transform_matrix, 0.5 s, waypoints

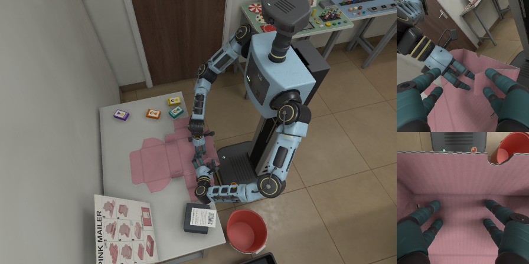R 384 26 817, -3 0 -100, 1 100 0, 72, tips 18 -44 131, 19 44 131, -19 44 131, -19 -44 131. L 384 140 895, -28 -91 -32, -62 42 -66, 71, tips 19 44 131, 19 -43 131, -19 -44 131, -19 44 131. Base. Camera 541 646 2016, -13 -51 -85, -97 26 -1
right matrix: -1.000 0.007 -0.029 0.384 0.007 1.000 0.002 0.026 0.029 0.002 -1.000 0.817; gripper: 0.072; thumb: 0.018 -0.044 0.131; index: 0.019 0.044 0.131; middle: -0.019 0.044 0.131; ring: -0.019 -0.044 0.131
left matrix: -0.736 -0.619 -0.275 0.384 -0.015 0.421 -0.907 0.140 0.677 -0.663 -0.319 0.895; gripper: 0.071; thumb: 0.019 0.044 0.131; index: 0.019 -0.043 0.131; middle: -0.019 -0.044 0.131; ring: -0.019 0.044 0.131
base: 0.000 0.000 0.000

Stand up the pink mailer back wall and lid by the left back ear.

right matrix: -0.999 0.007 -0.046 0.386 0.007 1.000 -0.004 0.027 0.046 -0.004 -0.999 0.826; gripper: 0.087; thumb: 0.018 -0.056 0.131; index: 0.019 0.055 0.131; middle: -0.019 0.061 0.130; ring: -0.019 -0.054 0.132
left matrix: -0.799 -0.554 -0.234 0.390 -0.055 0.455 -0.889 0.189 0.599 -0.697 -0.394 0.907; gripper: 0.058; thumb: 0.019 0.035 0.131; index: 0.019 -0.034 0.131; middle: -0.019 -0.035 0.131; ring: -0.019 0.035 0.131
